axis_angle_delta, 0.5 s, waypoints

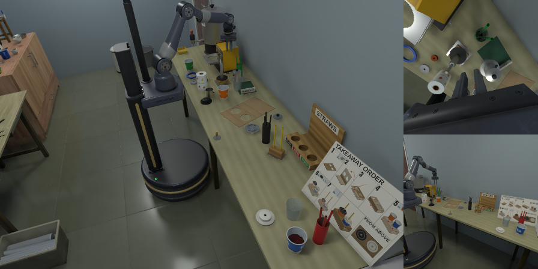R 583 132 1061, -1 0 -100, 87 -50 0, 17. Base. Camera -75 -1791 1938, 14 76 -63, 96 -27 -11

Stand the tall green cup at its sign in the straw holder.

position: -0.1 -0.4 0.2; rotation: 0.89 -0.43 -0.15 0.2
base: 0.6 1.2 0.0
